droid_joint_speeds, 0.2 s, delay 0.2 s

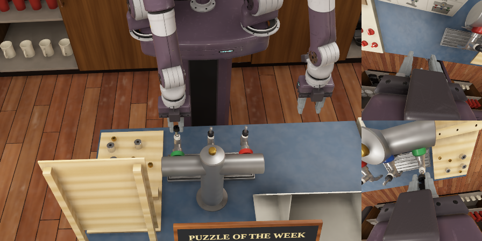R joints -15 18 36 102 0 24 15, 386 -99 287, -1 0 -100, 0 -100 0, 19. L joints 23 17 26 114 -1 24 -23, 353 315 317, -1 0 -100, -1 -100 0, 44. Torso joints 838. Base. Camera 1235 -33 1326, -64 -4 -76, 0 100 -5

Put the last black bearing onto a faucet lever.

[0.01, 0.05, 0.03, -0.02, 0.00, -0.07, -0.01, 1.00, 0.00, 0.00, 0.00, 0.00, 0.00, 0.00, 0.00, 0.53, 0.000, 0.000, 0.000, 0.00]
